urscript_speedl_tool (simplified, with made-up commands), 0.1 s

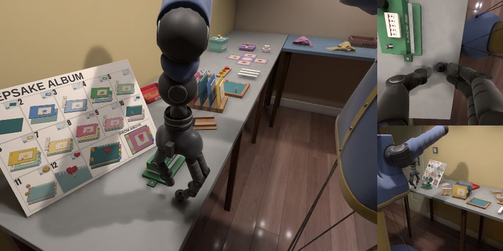R -17 446 430, 1 100 0, 91 -1 -42, 31, tips 0 -28 176, 15 26 178, -15 26 178. Base. Camera 509, 1 54 84, 100 -1 0

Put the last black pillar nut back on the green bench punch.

speedl(in_tool([-0.003, -0.016, 0.078, 0.00, 0.00, 0.00]), a=5)
rq_move(203)
set_thumb([0.000, 0.000, 0.000])
set_index([0.000, 0.000, 0.000])
set_middle([0.000, 0.000, 0.000])
set_base([0.000, 0.000, 0.00])
